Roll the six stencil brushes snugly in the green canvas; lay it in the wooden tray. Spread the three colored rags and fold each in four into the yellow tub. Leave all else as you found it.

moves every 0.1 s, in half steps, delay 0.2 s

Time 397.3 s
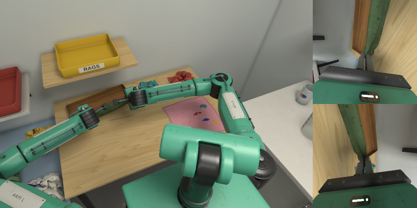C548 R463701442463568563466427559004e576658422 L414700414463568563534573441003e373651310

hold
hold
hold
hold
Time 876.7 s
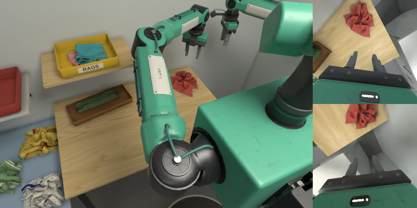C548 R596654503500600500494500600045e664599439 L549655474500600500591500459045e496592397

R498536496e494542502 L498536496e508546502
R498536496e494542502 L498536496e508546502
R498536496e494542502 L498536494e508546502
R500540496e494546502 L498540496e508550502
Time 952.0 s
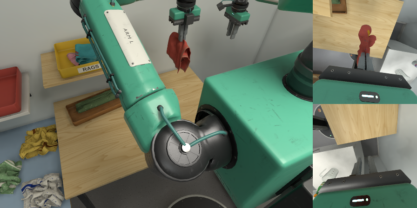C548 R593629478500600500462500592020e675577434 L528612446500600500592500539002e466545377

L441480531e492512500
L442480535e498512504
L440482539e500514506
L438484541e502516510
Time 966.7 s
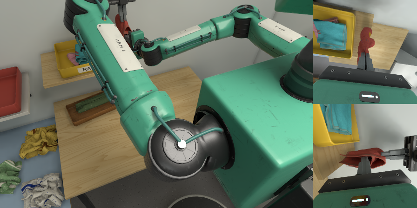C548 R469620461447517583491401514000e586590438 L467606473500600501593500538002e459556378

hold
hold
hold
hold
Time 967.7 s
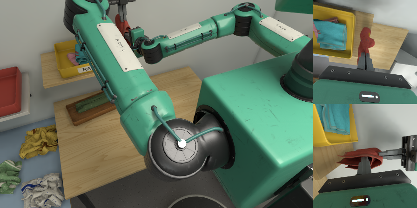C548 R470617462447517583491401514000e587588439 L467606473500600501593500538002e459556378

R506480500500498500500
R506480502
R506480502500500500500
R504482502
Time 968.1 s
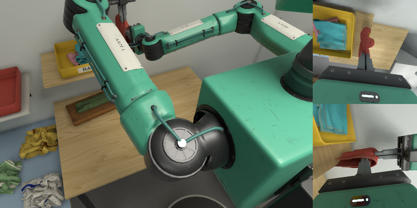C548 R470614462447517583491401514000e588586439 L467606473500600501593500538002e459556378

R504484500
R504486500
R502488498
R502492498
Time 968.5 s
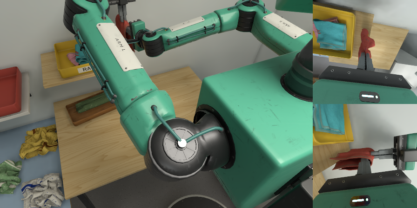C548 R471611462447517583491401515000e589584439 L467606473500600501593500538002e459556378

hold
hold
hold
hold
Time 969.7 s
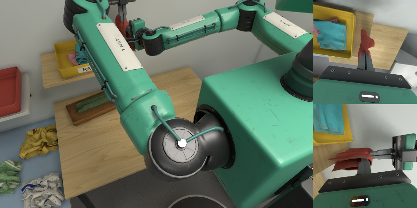C548 R471610463447517583491401515000e589584439 L467606473500600501593500538002e459556378

hold
hold
R498500498 L498500494
R492502496 L492502490500500498500
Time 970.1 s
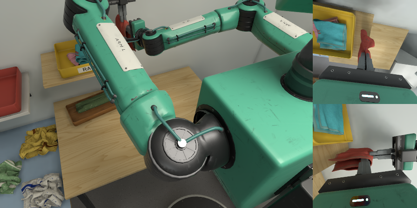C548 R471610463447517583491401515000e589584439 L467606473500600501593500538002e459556378

R484506495 L485504487
R478508493500498498500 L479506485500498498500
R478508493 L477506485500498498500
R480508493 L479506485500500498500
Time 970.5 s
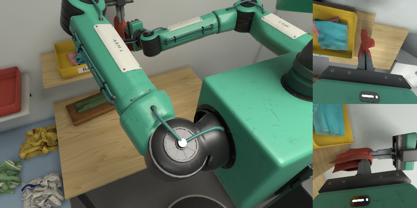C548 R468611462447517583491402515000e587585438 L464607471501600500592499538002e457556377

R480508493 L479506487500500498500
R479506489500498502500e479502489 L481506487500500498500
R481506489e477506489 L479508487500500498500
R481506487500498500500e479508489 L479508487502500498500
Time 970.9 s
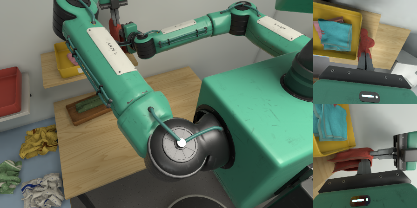C548 R462613461446518582490402515000e582586436 L459609469502600500592498539002e453557375

R481508489 L481508487502500498500
R481506489500498500500 L481508487502500496500
R481506489 L481508487502500496500e492508496
R483508489500498500500 L481508487502500494500
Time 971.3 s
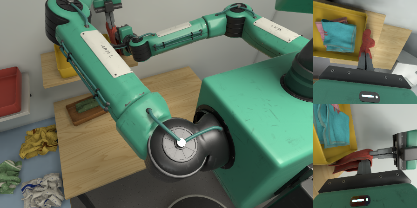C548 R457615459445518582490402514000e577587434 L453611467504600501592496539002e449559372

R483510489 L481508487504500494500
R483510489500498500500 L481510489504500492500
R481508489 L479510489504500492500
R481508489 L481510489504500492500
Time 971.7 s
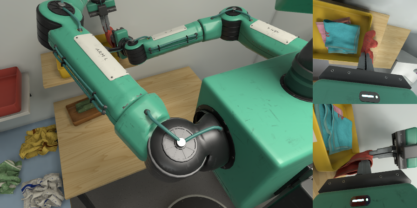C548 R453618457444518581490402514000e573589432 L449614464509600503592491538002e445560369

R484510491500498500500 L481510487504500494500
R483510489 L481510487504500494500
R483508489500498502500 L481508487504500492500
R483508489 L483508489504500492500
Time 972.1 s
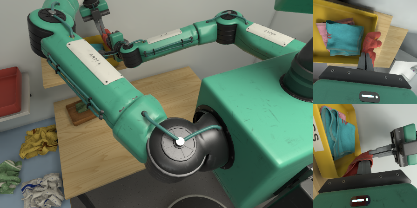C548 R448620455443518580489402514000e570591429 L443616462515599506591484538002e440563366

R483508489500498500500e477506483 L481510489504500492500
R483508489e479504483 L481510489504500492500
R482508491 L481508487504500492500
R481510489500498500500 L481508487504500492500
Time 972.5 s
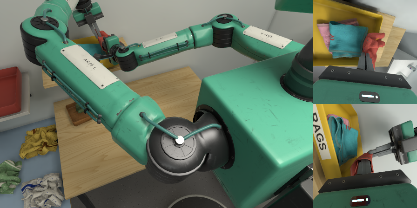C548 R443622453442518580489402514000e566593426 L438619460521597508590477538002e436566362

R483508489 L479508487504500492500
R483508489500498500500 L481510487504500492500
R481508489 L481510487504500490500e496514498
R481508489 L481508489504500490500
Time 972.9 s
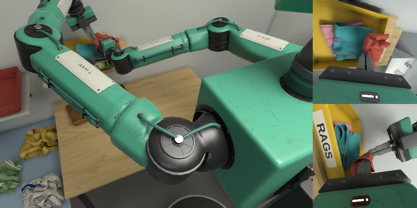C548 R438625451441518579489402514000e562595423 L433621458527596511588471537002e433569359

R483506489500498500500 L483506489504500492500
R488506491 L485506489504500494500
R490504493 L490504491504500494500
R494502494 L494502494
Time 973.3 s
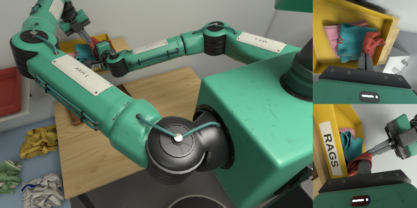C548 R434627449441518578489402514000e558597419 L429624456534593513586464536002e431572357

hold
L504498498500500500500
hold
hold
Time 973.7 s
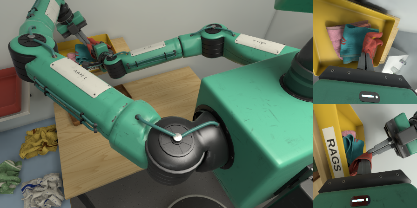C548 R432628449440518578489402514000e556598417 L427624455536592514585461536002e430573356

hold
hold
L504496496
R506496498
hold
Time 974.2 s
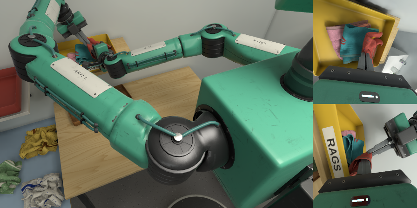C548 R432628449440518578489402514000e556598417 L427625455536592514585461536002e430573356

hold
hold
R511496487
R521494475
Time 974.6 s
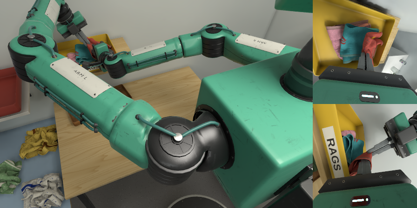C548 R432628448440518578489402514000e556598417 L427624455536592514585461536002e430573356

R530492462e515492513
R536488456e517490515 L506496498
R538486454e513490513
R538484458
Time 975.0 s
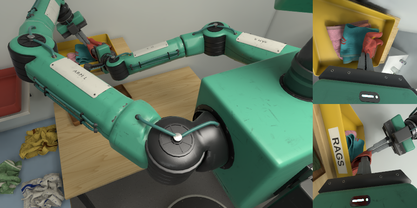C548 R435627444440518578489402514000e558597419 L427625455536592514585461536002e430573356

R538484466498502498500
R541482472494504498500
R545482476494504496500
R549482478494504496500
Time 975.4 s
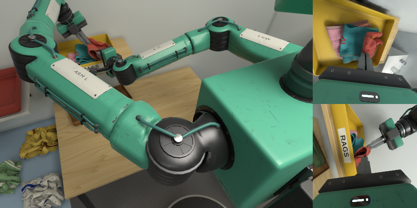C548 R443624435441519578488402515000e562594423 L427624455536592514585461536002e430574356

R553482483494504496500
R555482485496504496500e525484519
R560482489496504496500e531482522
R562482493494504496500e535486524
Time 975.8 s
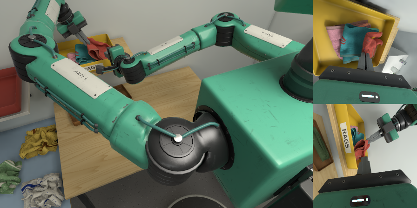C548 R453621431443524579486403520000e567592427 L427624455536592514585461536002e430574356

R564482497494504496500
R566478503494504498500
R566482507494504498500
R563482511496504496500
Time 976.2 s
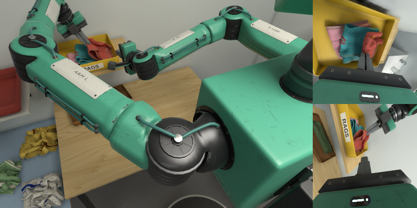C548 R466617429446529579484404524000e575588432 L427624455536592514585461536002e430574356

R549486510498502496500
R534490506498502498500e527490513
R518494503
hold
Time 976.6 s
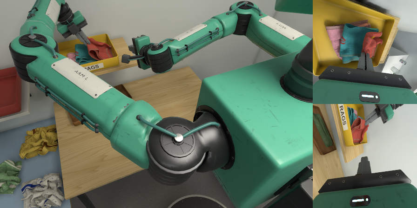C548 R478614431449533579482406528000e584586437 L427624455536592514585461536002e430574356

hold
hold
L500500496502500498500
L496502494502500496500
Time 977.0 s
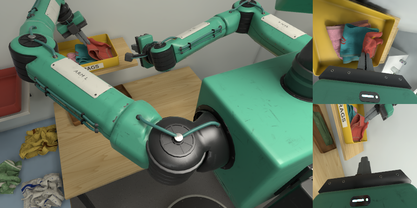C548 R480614432449533579482406528000e586585438 L427624455536592514585461536002e430574356

L490506493504500494500
L488510491504500494500
L486514491504498494500
L486512493504498494500
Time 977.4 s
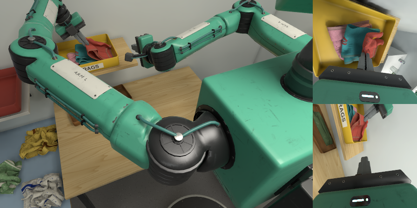C548 R480614432449533579482406528000e586585438 L425625455539591516584458535002e429575355

L488512493504500492500
L492514490504500492500
L492516490504500494500
L492516490504500494500
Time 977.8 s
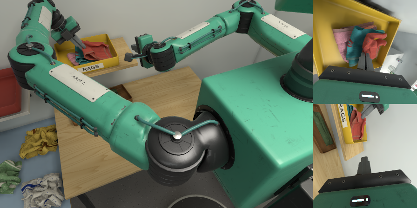C548 R480614432449533579482406528000e586585438 L421629453544588518581453534002e428579354

L492514492504500494500
L494514494504500494500
L498512494502500494500
L500506496
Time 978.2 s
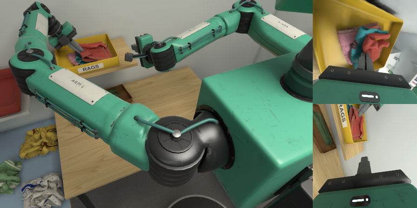C548 R480614432449533579482406528000e586585438 L418633452548585521579448533002e427582353

L502500498
hold
hold
hold
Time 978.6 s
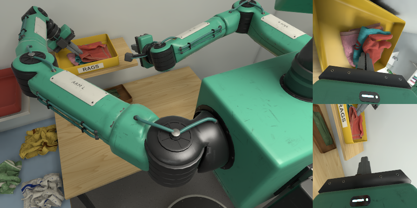C548 R480614432449533579482406528000e586585438 L417635452550584521577445533002e427584354

L502500494
L500500494502500498500
L500502494
L500502494
L500500494
